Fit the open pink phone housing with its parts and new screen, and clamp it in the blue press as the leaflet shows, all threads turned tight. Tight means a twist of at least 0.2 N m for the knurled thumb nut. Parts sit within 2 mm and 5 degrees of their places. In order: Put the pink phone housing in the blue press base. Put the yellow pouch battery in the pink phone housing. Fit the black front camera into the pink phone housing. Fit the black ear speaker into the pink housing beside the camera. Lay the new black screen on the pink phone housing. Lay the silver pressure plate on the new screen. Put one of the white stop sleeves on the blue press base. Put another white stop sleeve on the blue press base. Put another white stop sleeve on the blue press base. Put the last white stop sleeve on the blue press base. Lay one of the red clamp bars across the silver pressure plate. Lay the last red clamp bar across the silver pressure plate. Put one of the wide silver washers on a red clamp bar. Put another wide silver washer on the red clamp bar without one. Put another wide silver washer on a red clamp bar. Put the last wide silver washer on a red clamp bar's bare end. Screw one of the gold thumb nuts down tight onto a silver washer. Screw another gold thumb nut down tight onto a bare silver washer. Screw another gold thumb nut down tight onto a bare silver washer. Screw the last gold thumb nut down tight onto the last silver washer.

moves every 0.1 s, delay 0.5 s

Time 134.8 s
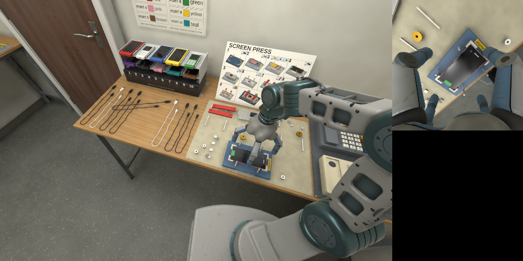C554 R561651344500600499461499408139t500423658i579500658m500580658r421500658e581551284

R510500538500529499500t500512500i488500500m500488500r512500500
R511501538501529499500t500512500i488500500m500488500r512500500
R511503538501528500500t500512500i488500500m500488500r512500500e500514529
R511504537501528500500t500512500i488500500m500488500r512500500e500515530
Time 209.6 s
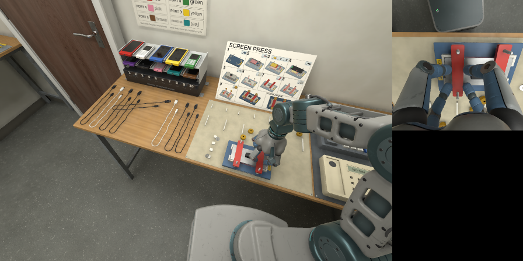C554 R571662336499600499455500589042t500470658i529500658m500530658r470500658e583554280

R500490500
hold
hold
R503495505500501500500
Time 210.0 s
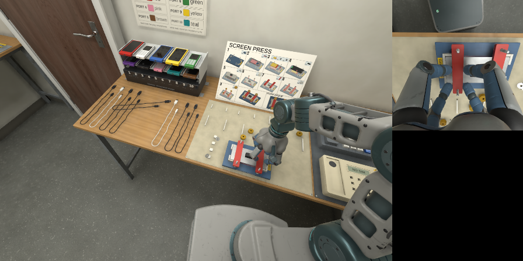C554 R571658336499600499455500589041t500470657i530500658m500530658r470500657e584553278

R508491511500502500500t500504500i496500500m500496500r504500500
R516490522500506500500t500503499i494500498m500494498r505500498
R523492532500511500500t500503500i496500500m500496500r504500500
R530494542500516500500t500503499i494500498m500494498r505500498
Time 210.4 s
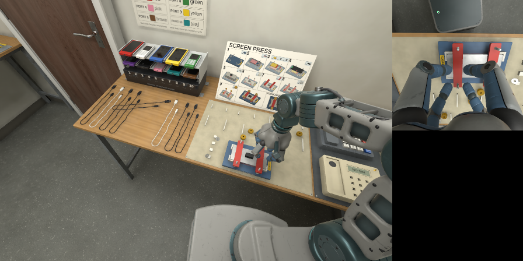C554 R571653336499600500455500589041t500470657i530500658m500530658r470500657e584552275

R535496548500519499500t500501501i500500501m500500501r500500501
R537498550500521499500t500503499i494500498m500495498r505500498
R538501551501522499500t500499501i502500501m500502501r498500501e511520542
R538504552501522499500r499500501e512523543
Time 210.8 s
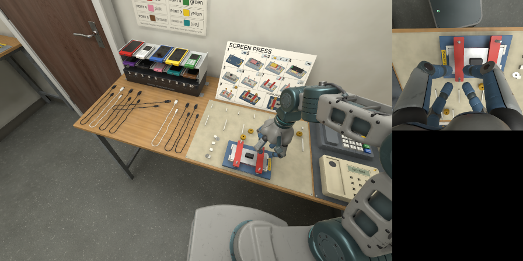C554 R574650341499600500459500591035t500473657i527500657m500527657r473500657e585553278

R538506551501522499500e513526545
R536509550501521499500e512526546
R534513547501519499500
R529516540501515499500
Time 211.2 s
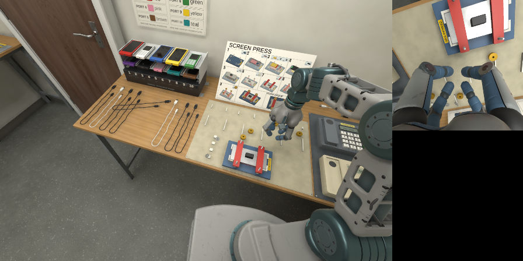C554 R588648360499600499483501599030t500475657i523500657m500523657r476500656e588557293

R523518532501511499500
R514518520502506499500
R507516511502503499500
R502509504
